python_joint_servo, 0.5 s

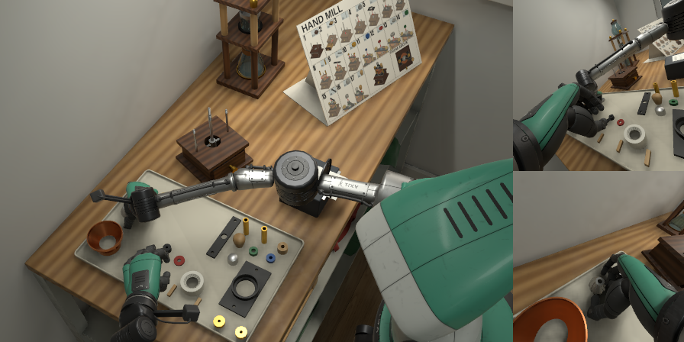R joints 101 11 -101 38 56 -74 116, 776 -210 857, 34 10 -93, 28 -96 0, 28, tips 16 17 107, 16 77 108, 6 43 74, -10 40 66, -21 39 60. L joints 75 32 -51 86 104 -52 -26, 590 -24 980, 1 -55 -83, -41 76 -51, 16, tips 15 -32 124, 21 -62 125, 4 -62 125, -13 -63 122, -28 -65 109. Torso joints 178. Base. Camera 256 473 2004, 16 -61 -78, -97 -25 -1
right.servo_j([1.757, 0.199, -1.767, 0.664, 0.980, -1.287, 2.028])
right.gripper.move(0.028)
right.move_thumb(0.016, 0.017, 0.107)
right.move_index(0.016, 0.077, 0.108)
right.move_middle(0.006, 0.043, 0.074)
right.move_ring(-0.010, 0.040, 0.066)
right.move_little(-0.021, 0.039, 0.060)
left.servo_j([1.307, 0.559, -0.895, 1.508, 1.809, -0.907, -0.458])
left.gripper.move(0.016)
left.move_thumb(0.015, -0.032, 0.124)
left.move_index(0.021, -0.062, 0.125)
left.move_middle(0.004, -0.062, 0.125)
left.move_ring(-0.013, -0.063, 0.122)
left.move_little(-0.028, -0.065, 0.109)
torso.move(0.178)
base.move(0.000, 0.000, 0.000)

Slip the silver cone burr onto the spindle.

right.gripper.move(0.018)
right.move_thumb(0.017, 0.023, 0.107)
right.move_index(0.017, 0.068, 0.108)
left.move_thumb(0.015, -0.031, 0.124)
left.move_middle(0.004, -0.063, 0.125)
left.move_little(-0.028, -0.064, 0.109)
